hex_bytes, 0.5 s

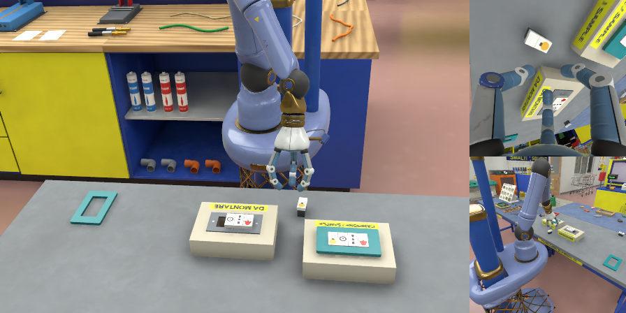R 101 749 1051, -7 93 -36, -22 -37 -90, 44, tips 0 -30 147, 26 15 147, -26 15 147. Base. Camera 847, -3 53 85, 100 6 0

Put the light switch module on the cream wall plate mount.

9585F189974479A831AFC800800800800800800800800800800800800
